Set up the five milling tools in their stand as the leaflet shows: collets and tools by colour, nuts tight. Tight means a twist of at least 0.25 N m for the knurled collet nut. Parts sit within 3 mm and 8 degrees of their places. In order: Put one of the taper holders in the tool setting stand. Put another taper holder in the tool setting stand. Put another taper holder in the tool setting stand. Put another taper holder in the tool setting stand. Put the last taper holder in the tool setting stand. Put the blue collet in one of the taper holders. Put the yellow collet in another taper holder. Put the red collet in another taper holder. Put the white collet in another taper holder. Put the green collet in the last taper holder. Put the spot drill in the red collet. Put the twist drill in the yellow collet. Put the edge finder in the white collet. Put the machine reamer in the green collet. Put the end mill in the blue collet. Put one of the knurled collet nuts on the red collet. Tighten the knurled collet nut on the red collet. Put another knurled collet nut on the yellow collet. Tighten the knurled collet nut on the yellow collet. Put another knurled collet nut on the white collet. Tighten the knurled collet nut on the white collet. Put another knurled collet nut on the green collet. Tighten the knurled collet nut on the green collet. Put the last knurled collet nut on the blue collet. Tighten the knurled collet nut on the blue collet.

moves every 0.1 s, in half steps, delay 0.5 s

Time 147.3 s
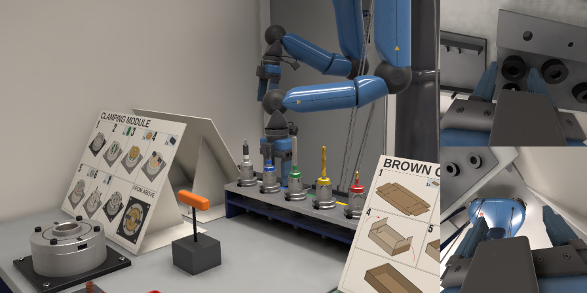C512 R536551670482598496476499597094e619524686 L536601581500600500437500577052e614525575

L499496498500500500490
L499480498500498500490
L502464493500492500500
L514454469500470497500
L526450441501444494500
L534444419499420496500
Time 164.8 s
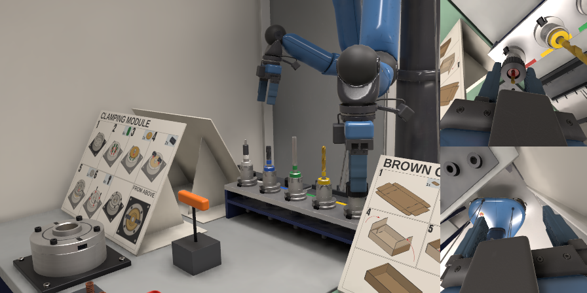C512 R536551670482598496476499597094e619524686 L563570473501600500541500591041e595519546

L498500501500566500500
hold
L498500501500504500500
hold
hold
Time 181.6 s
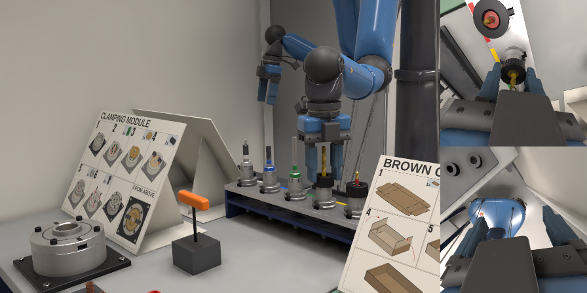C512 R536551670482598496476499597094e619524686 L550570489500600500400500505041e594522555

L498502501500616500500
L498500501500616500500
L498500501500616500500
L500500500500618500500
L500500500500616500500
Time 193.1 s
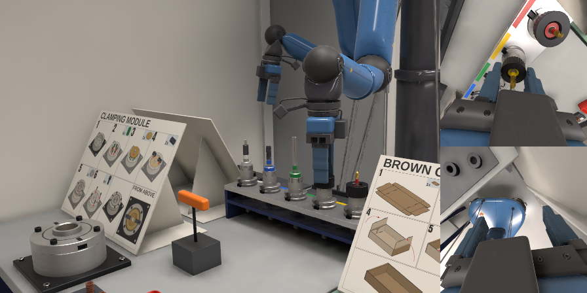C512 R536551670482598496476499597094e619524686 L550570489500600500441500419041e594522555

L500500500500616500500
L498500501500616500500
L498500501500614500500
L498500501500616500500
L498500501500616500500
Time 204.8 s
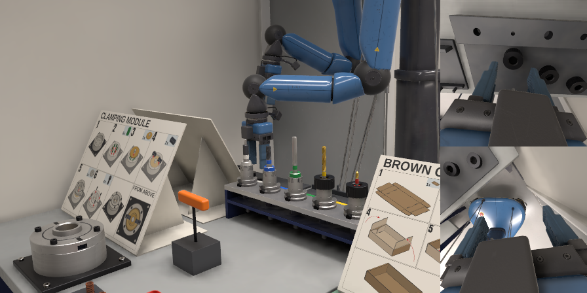C512 R536551670482598496476499597094e619524686 L523589595500600500448500585052e601525577

L500514500500500500460
L500504500500500500460
hold
hold
L500498500501500502460
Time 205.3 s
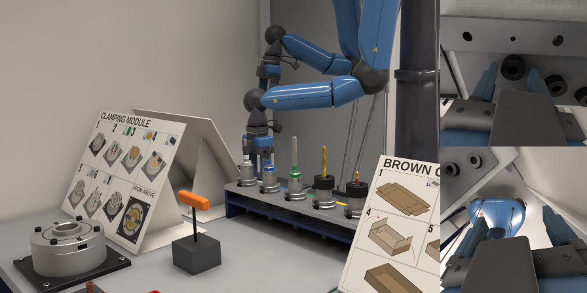C512 R536551670482598496476499597094e619524686 L524600594500600500448500585052e599525577

L500496500
L500478500
L499458496500494500500
L494436479500468500500
L492420459500440503500
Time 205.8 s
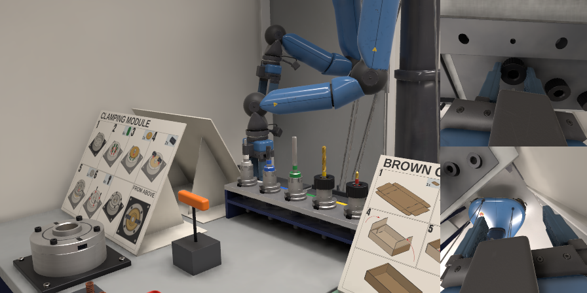C512 R536551670482598496476499597094e619524686 L524602594500600500448500585040e600525577

L490416440501418504500
L486420425501402504500
L483422418501394504500
L481422412499394506500
L481422409499394506500
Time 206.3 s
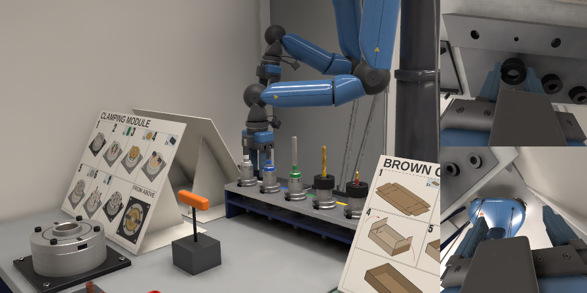C512 R536551671482598496476499597094e619524686 L522590591499600501434499575040e602525577

L481422409499394506500
L481426409502394506500
L483434410503394508500
L485448416503394510500
L487462422504396509500
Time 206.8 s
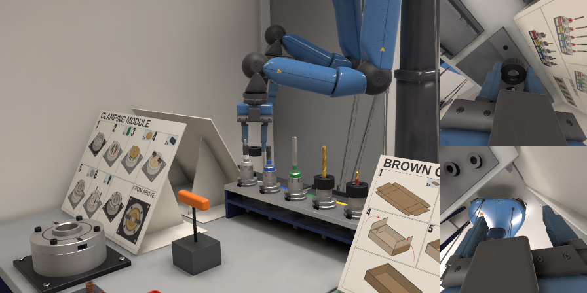C512 R536551670482598496476499597094e619524686 L518568569494600499401494491040e599525575

L489480436508404507500
L490498450510416503500
L493508468510440500500
L496510481507462500500
L500506490503480498500
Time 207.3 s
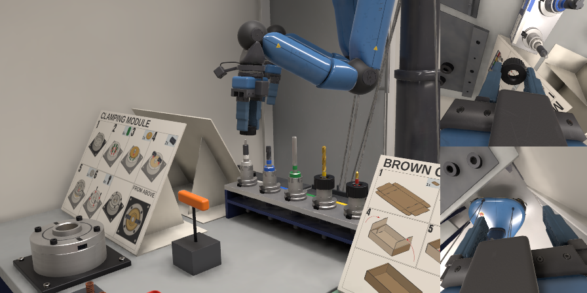C512 R536551670482598496476499597094e619524686 L514551546490599494456490410040e589523570

hold
hold
hold
L500516500504500495500
L500534500504500489500
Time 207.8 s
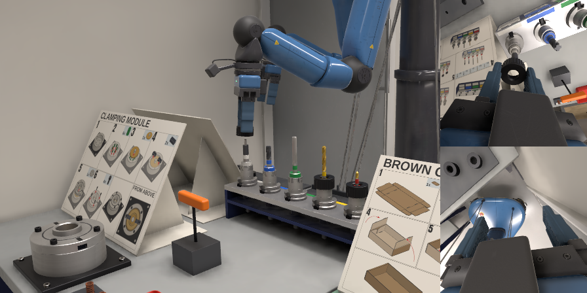C512 R536551670482598496476499597094e619524686 L512552535492600497515498401040e585522566

L500548500504500492500
L500558500504500495500
L501556502
L501546502
L501532502
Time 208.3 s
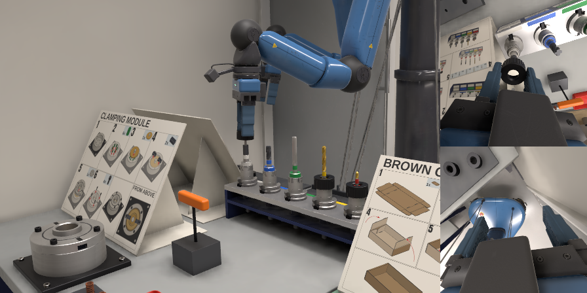C512 R536551670482598496476499597094e619524686 L512555535497600499517499401040e584522565

L500520500498510501500
L500510500500550500500
L500502500500592500500
L500502500500612500500
L500502500500616500500
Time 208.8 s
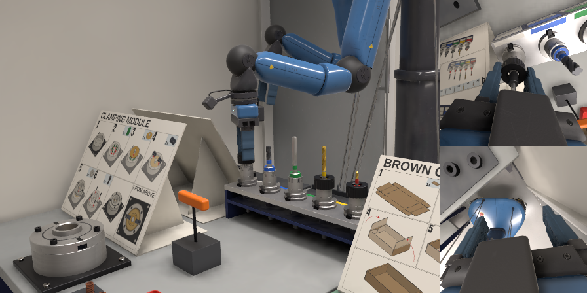C512 R536551670482598496476499597094e619524686 L512569535500600500517500401040e585522566

L500502500500616500500
L500502500500614500500
L500502500500614500500
L501502502500616500500
L501502502500616500500
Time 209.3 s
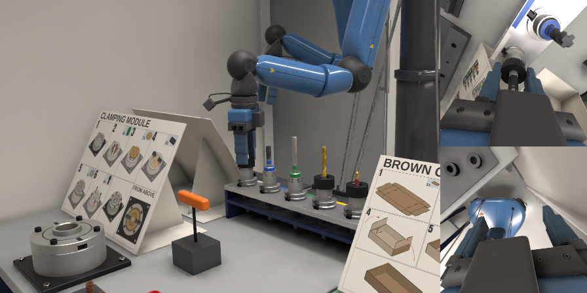C512 R536551670482598496476499597094e619524686 L512570535500600500439500421040e585522566

L500502500500616500500
L500500500500616500500
L500500500500616500500
L500500500500614500500
L500500500500614500500
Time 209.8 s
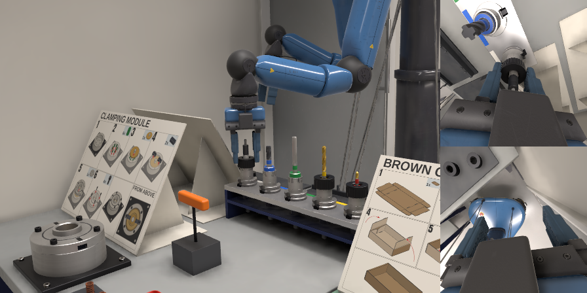C512 R536551670482598496476499597094e619524686 L512570535500600500402500519040e585522566

L500500500500616500500
L500500500500616500500
L500500500500616500500
L500500500500614500500
L500500500500614500500
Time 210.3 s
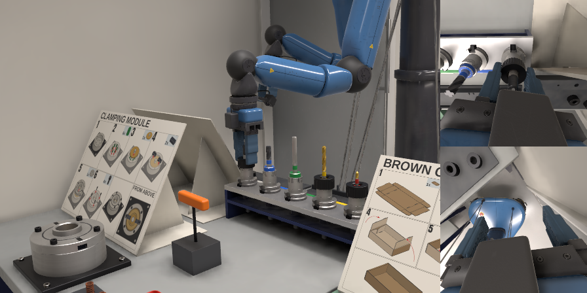C512 R536551670482598496476499597094e619524686 L512570535500600500473500596040e585522566

L500500500500616500500
L500500500500616500500
L500498500500616500500
L500498500500614500500
L500498500500614500500
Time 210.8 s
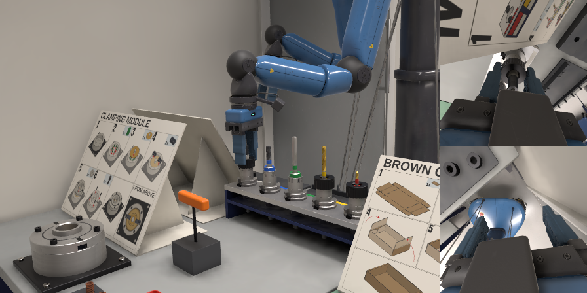C512 R536551670482598496476499597094e619524686 L512570535500600500575500567040e585522566

L500498500500614500500
L500498500500608500510
L500498500500568500509
hold
hold
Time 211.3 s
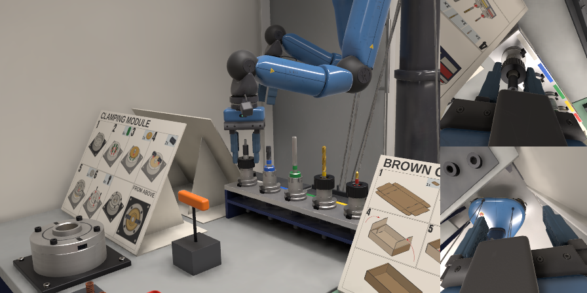C512 R536551670482598496476499597094e619524686 L512570535500600500593500463040e585522566

L501500502500492500500
L501500502500450500500
L500500500500406500500
L500500500500390500500
L500500500500386500500
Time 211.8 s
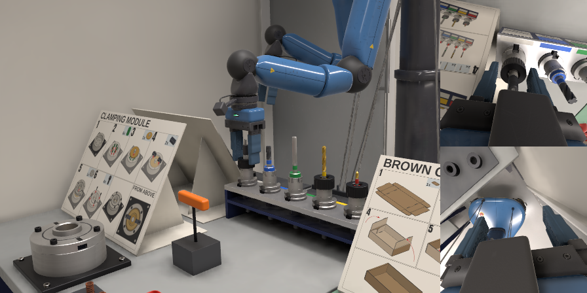C512 R536551670482598496476499597094e619524686 L512570535500600500562500422049e585522566

L500500500500384500500
L500498500500384500500
L500498500500386500500
L500500500500386500500
L501500502500384500500
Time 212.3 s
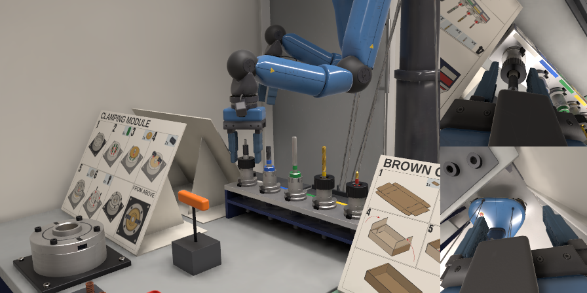C512 R536551670482598496476499597094e619524686 L512570535500600500600500491049e585522566

L500498500500384500500
L500498500500386500500
L500500500500386500500
L500500500501384502500
L500498500501384502500
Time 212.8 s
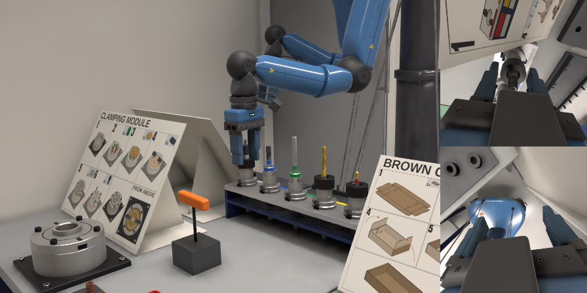C512 R536551670482598496476499597094e619524686 L512570535500600499552500585049e585522566

L502498499500386500500
L500500500500386500500
L500500500500384500500
L500500500500384500500
L500498500500386500500
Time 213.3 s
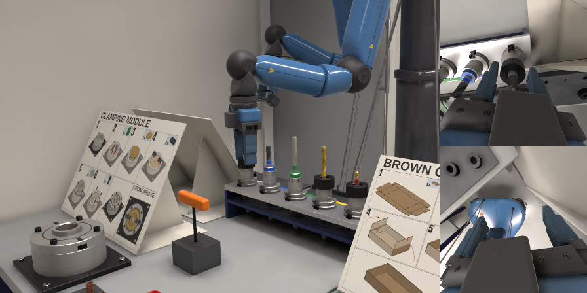C512 R536551670482598496476499597094e619524686 L512570535500600500438500578049e585522566

L500498500500386500500
L500500500500386500500
L501500502500392500460
L500498500500434500460
L500498500500478500460
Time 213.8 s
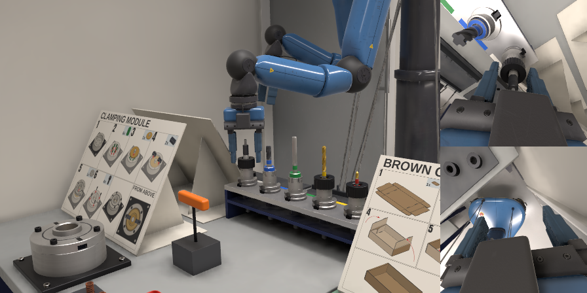C512 R536551670482598496476499597094e619524686 L512570535500600500401500490049e585522566

L500500500
hold
L500500500500502500490
L500500500500502500490
L500500500500500500490
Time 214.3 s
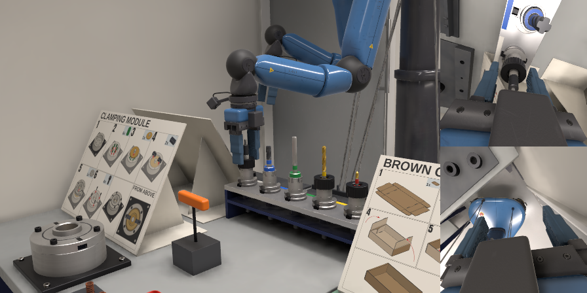C512 R536551670482598496476499597094e619524686 L512570535500600500433501425049e585522566

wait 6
L501502502
hold
hold
L501502502500550500500
L501502502501598502500
L500502500501614502500
L500502500500616500500
L500502500500616500500
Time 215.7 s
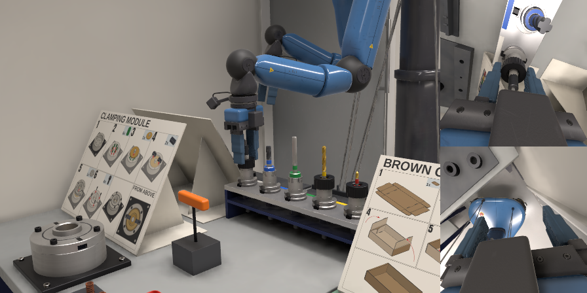C512 R536551670482598496476499597094e619524686 L512570535500600500433500426041e585522566

L500502500500616500500
L500502500500616500500
L500502500500616500500
L500502500500616500500
L500502500500616500500
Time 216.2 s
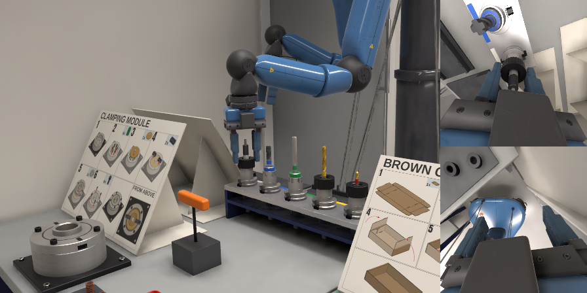C512 R536551671482598496476499597094e619524686 L512570535500600500400500509041e585522566

L500502500500616500500
L500502500500614500500
L500502500500614500500
L498502501500616500500
L498502501500616500500
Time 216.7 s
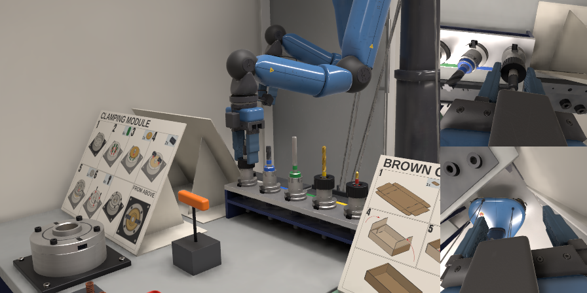C512 R536551670482598496476499597094e619524686 L512570535500600500463500593041e585522566

L500502503500616500500
L501502502500616500500
L501502502502614499500
L501502502500614500500
L501502502500616500500
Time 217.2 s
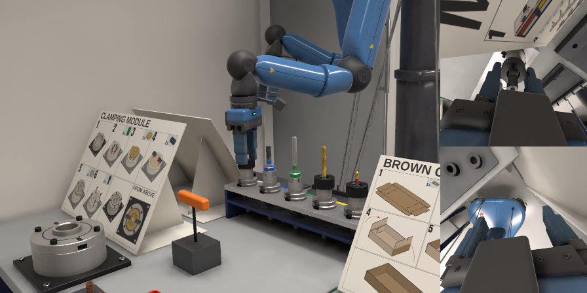C512 R536551670482598496476499597094e619524686 L512570535500600499567500574041e585522566

L501502502500616500500
L501502502500606500510
L501502502500566500508
hold
L501502502500504500500
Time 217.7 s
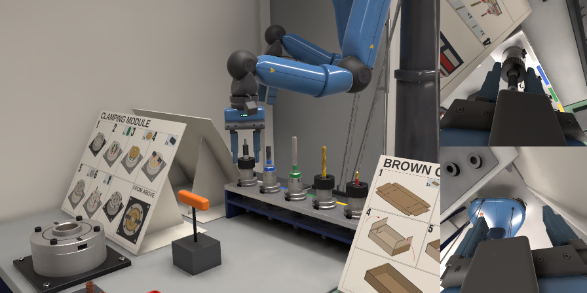C512 R536551670482598496476499597094e619524686 L512570535499600500596500473041e585522566

L500500500499492498500
L500500500500450500500
L500498500500406500500
L500498500500388500500
L500500500500386500500
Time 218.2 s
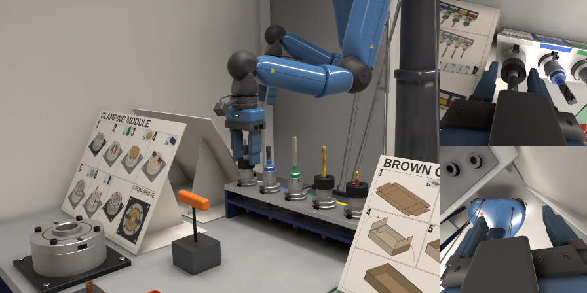C512 R536551671482598496476499597094e619524686 L512570535499600500562500421049e586522566

L500500500500386500500
L500498500500386500500
L500498500500384500500
L500500500500384500500
L500500500500386500500
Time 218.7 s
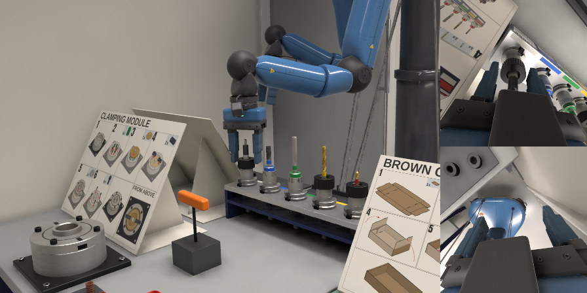C512 R536551670482598496476499597094e619524686 L512570535500600500598500481049e585522566

L500498500500386500500
L500498500500386500500
L500500500500386500500
L500500500500386500500
L500498500500386500500
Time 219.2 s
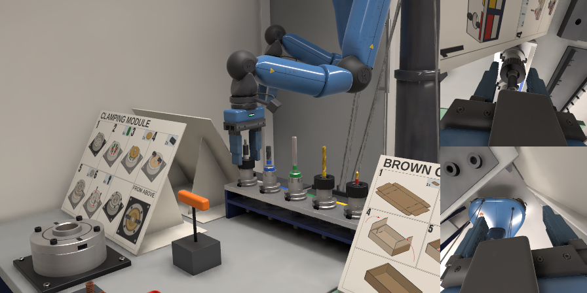C512 R536551670482598496476499597094e619524686 L512570535500600500561500579049e585522566

L500498500500384500500
L500500500500384500500
L500500500500386500500
L500498500500386500500
L500498500498386501500
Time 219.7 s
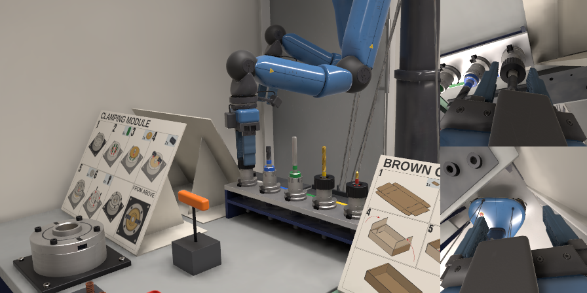C512 R536551670482598496476499597094e619524686 L512570535501600500457500590049e585522566

L500500500498384501500
L501500502501384502500
L500500500501394502460
L502500499500434500460
L502500499500478500460
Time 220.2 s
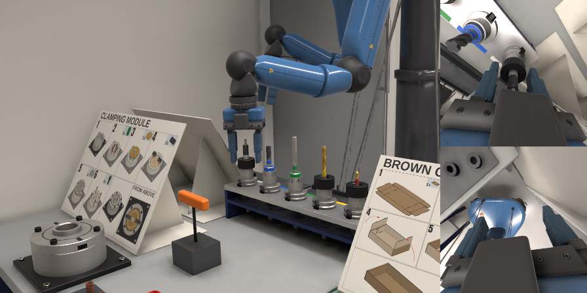C512 R536551670482598496476499597094e619524686 L512570535501600500400501501049e585522566

L500500500500498500460
L500500500500508500490
L500500500500550500490
L500500500500594500490
L500500500500612500500
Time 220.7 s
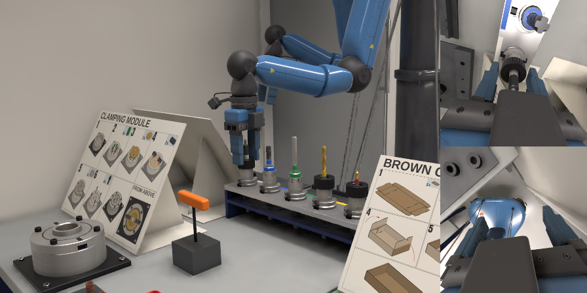C512 R536551670482598496476499597094e619524686 L512570535500600500433500426041e585522566

L500500500500614500500
L500500500500614500500
L500500500500614500500
L500500500500616500500
L500500500500616500500
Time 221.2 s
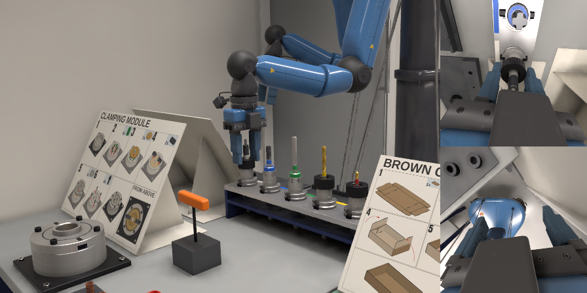C512 R536551670482598496476499597094e619524686 L512570535500600500406500465041e585522566

L500500500500616500500
L498500501500616500500
L498500501500614500500
L500500500500614500500
L500500500500614500500
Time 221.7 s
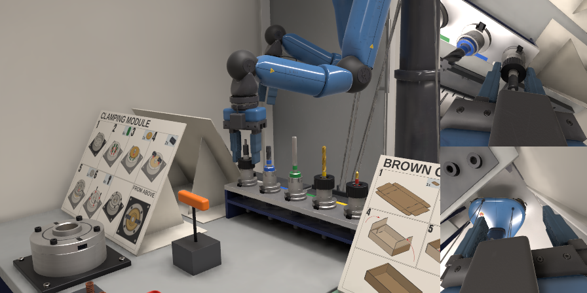C512 R536551670482598496476499597094e619524686 L512570535500600500427500568041e585522566

L500500500500616500500
L500500500500616500500
L498500501500616500500
L498500501500616500500
L501500502500614500500
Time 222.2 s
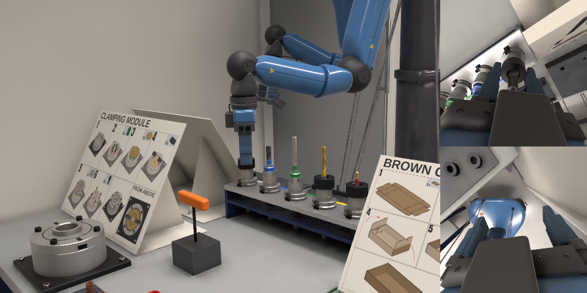C512 R536551670482598496476499597094e619524686 L512570535500600500528500596041e585522566

L501500502500614500500
L501500502500614500500
L501500502500616500500
L501500502500608500500
L501500502500566500500
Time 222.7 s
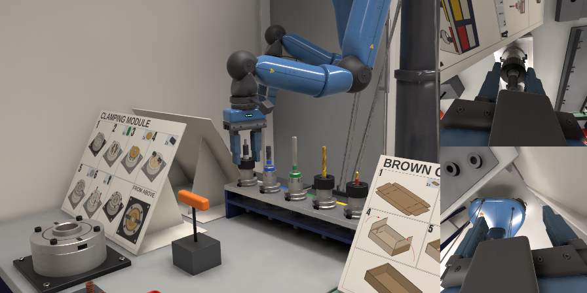C512 R536551670482598496476499597094e619524686 L512570535500600500599500517041e585522566

L501500502500522500500
hold
hold
L501500502500500500510
L501500502500500500507
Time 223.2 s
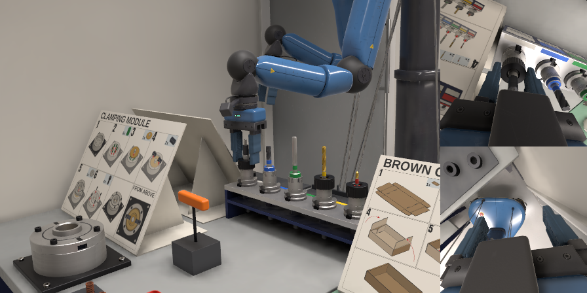C512 R536551670482598496476499597094e619524686 L512570535500600500565500424041e585522566

hold
hold
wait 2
L499498498500472500500
L499498498500426500500
L500500500500396500500
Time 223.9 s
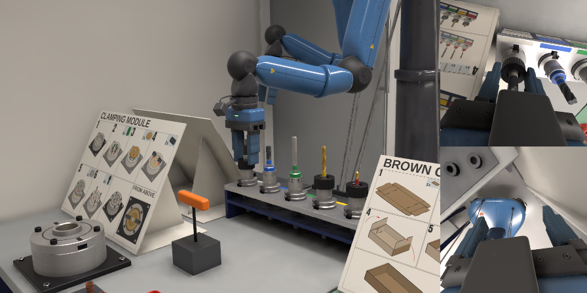C512 R536551670482598496476499597094e619524686 L512571535500600500562500421048e586522566

L500500500500386500500
L500500500500384500500
L500498500500386500500
L500498500500386500500
L500498500500386500500
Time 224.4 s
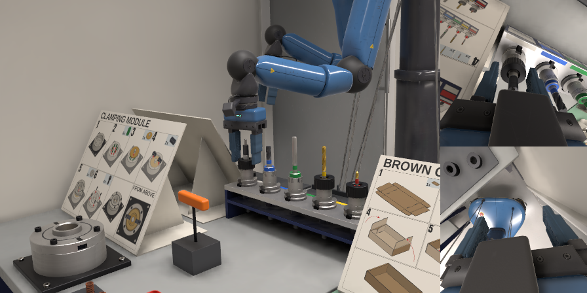C512 R536551670482598496476499597094e619524686 L512570535500600500591500459048e585522566

L500500500500386500500
L500500500500384500500
L500500500500384500500
L500498500500386500500
L500498500500386500500
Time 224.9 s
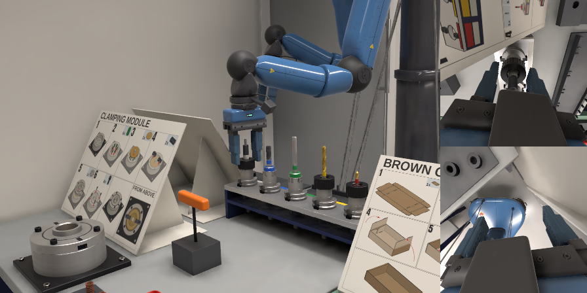C512 R536551670482598496476499597094e619524686 L512570535500600500577500564048e585522566

L500500500500384500500
L500500500500386500500
L500498500501386502500
L500498500501386502500
L501500502500384500500
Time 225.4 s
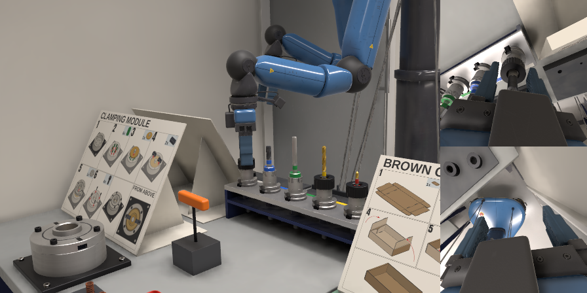C512 R536551670482598496476499597094e619524686 L512570535500600500477500597048e585522566

L501500502500384500500
L500500500500386500500
L500498500500386500500
L500498500500386500500
L500500500500412500460
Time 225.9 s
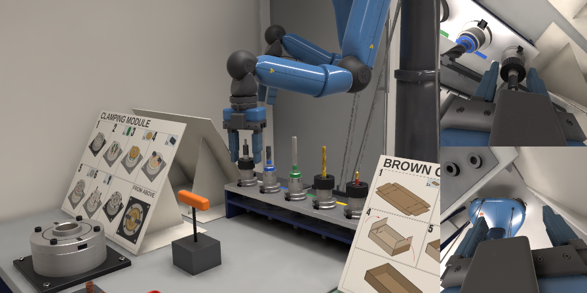C512 R536551670482598496476499597094e619524686 L512570535500600500401500512048e585522566

L500500500500458500460
L500500500500490500460
hold
hold
L500498500500500500460
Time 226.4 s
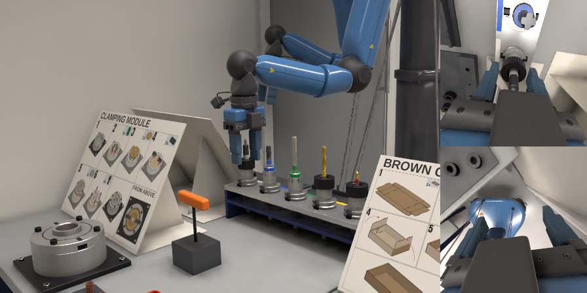C512 R536551670482598496476499597094e619524686 L512570535500600500430500429048e585522566

hold
hold
L500498500500526500500
L500498500500570500500
L500500500500598500500
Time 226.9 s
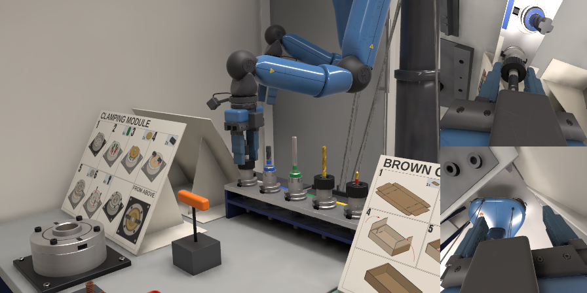C512 R536551670482598496476499597094e619524686 L512570535500600500433500426040e585522566

L500500500500606500500
L500500500500608500500
L500500500500608500500
L500500500500610500500
L500500500500610500500
L500500500500608500500
